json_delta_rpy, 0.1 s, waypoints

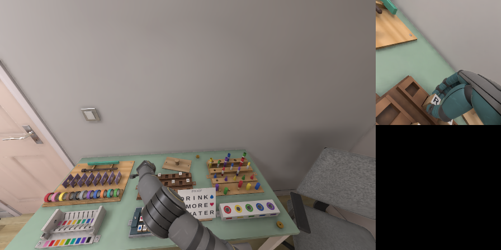R 543 330 42, 0 0 -100, 100 -1 0, 17, tips 13 24 104, 17 54 105, 3 54 105. Base. Camera 29 152 723, 84 -8 -53, -9 -100 0

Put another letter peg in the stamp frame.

{"arm": {"position": {"x": -10.3, "y": -0.2, "z": 26.7}, "grip": 0.02, "thumb": {"thumb_x": 1.8, "thumb_y": 18.2, "thumb_z": -6.3}, "index": {"index_x": -0.2, "index_y": -12.1, "index_z": -3.9}, "middle": {"middle_x": 0.4, "middle_y": -6.7, "middle_z": -2.8}}, "base": {"forward": 0.3, "left": -0.5, "turn_left": 0.0}}
